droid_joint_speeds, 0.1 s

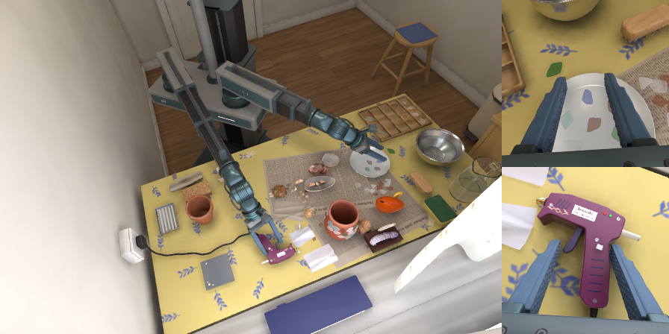R joints -51 194 200 8 -53 168, 616 578 20, 29 53 -80, 88 -48 0, 59. L joints 75 61 50 -37 -51 -129, 116 838 61, -29 73 -62, 93 37 0, 45. Torso joints 471. Camera 928 760 1031, -48 -32 -82, -42 90 -11

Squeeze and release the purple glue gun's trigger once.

[0.00, 0.000, 0.000, 0.00, 0.00, 0.00, 0.21, 0.00, 0.000, 0.000, 0.00, 0.00, 0.00, 0.44, 0.000]
